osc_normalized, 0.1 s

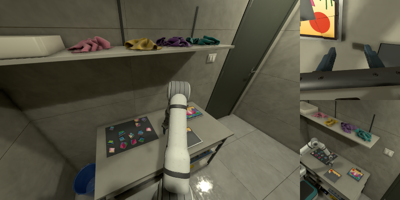R 505 -270 61, 0 0 -100, -17 99 0, 61. Base. Camera 5 116 824, 76 -32 -56, -39 -92 0

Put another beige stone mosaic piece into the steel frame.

[0.132, 0.098, -0.002, 0.000, 0.000, 0.000, -0.11, 0.000, 0.000, 0.000]
